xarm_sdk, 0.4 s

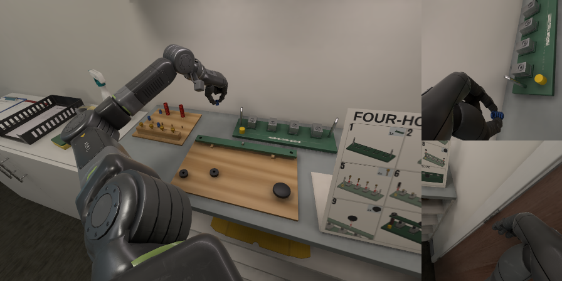R 346 -362 312, 0 0 -100, 100 0 0, 96, tips 15 -12 123, 21 106 124, 4 106 125, -13 107 122, -28 104 102. L 361 628 144, 12 24 -96, -99 11 -10, 2, tips 15 -34 124, 16 -58 125, 7 -44 66, -10 -41 59, -22 -40 54. Base. Head 62 39. Camera 70 77 494, 31 69 -66, 88 -47 -7
right.set_servo_cartesian([346.3, -362.1, 312.4, 179.9, 0.0, 90.0])
right.set_gripper_position(850)
right.move_thumb(15.0, -12.0, 123.1)
right.move_index(21.1, 105.6, 124.2)
right.move_middle(4.0, 106.2, 125.3)
right.move_ring(-12.5, 106.7, 121.6)
right.move_little(-28.2, 104.4, 102.2)
left.set_servo_cartesian([360.6, 627.5, 144.2, -174.2, 14.5, -94.7])
left.set_gripper_position(20)
left.move_thumb(15.0, -33.9, 123.5)
left.move_index(15.9, -58.2, 125.1)
left.move_middle(6.6, -44.1, 66.3)
left.move_ring(-9.7, -40.9, 59.2)
left.move_little(-21.6, -40.2, 54.2)
base.move(0.0, 0.0, 0.0)
head.move(62.2, 39.2)

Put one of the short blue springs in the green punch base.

right.set_servo_cartesian([346.6, -362.2, 312.0, 180.0, 0.0, 90.0])
left.set_servo_cartesian([448.8, 575.5, 133.0, -170.9, 14.7, -79.0])
left.set_gripper_position(0)
left.move_thumb(15.2, -38.1, 122.3)
left.move_index(16.6, -53.7, 123.7)
left.move_middle(6.6, -44.0, 66.1)
left.move_ring(-9.7, -41.1, 58.9)
left.move_little(-21.2, -40.0, 54.8)
base.move(-0.1, 0.1, 0.0)
head.move(62.0, 39.1)
